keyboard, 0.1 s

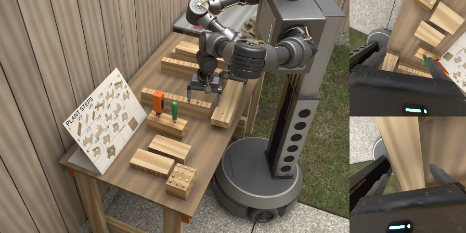R 290 1217 1449, 0 100 0, -93 0 36, 110. L 119 1028 1143, 0 100 0, -98 0 18, 107. Base. Camera 1338, 0 70 72, 100 0 0

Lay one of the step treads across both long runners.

-
